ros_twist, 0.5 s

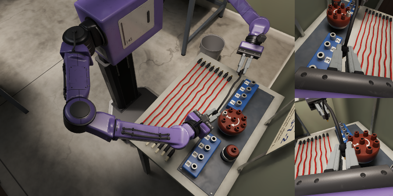R 584 -40 144, 18 94 -28, 98 -18 1, 14. L 553 220 147, 26 -81 -53, -95 -30 -1, 14. Base. Camera 645 -455 867, -37 34 -86, 73 69 -4

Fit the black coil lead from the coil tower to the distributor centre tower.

right_twist: {linear: {x: 0.024, y: -0.041, z: 0.015}, angular: {x: 0.11, y: -0.05, z: -0.39}}
right_gripper: {position: 0.000}
left_twist: {linear: {x: 0.004, y: -0.070, z: 0.011}, angular: {x: -0.10, y: -0.06, z: 0.42}}
left_gripper: {position: 0.000}
cmd_vel: {linear: {x: 0.000, y: 0.000}, angular: {z: 0.000}}
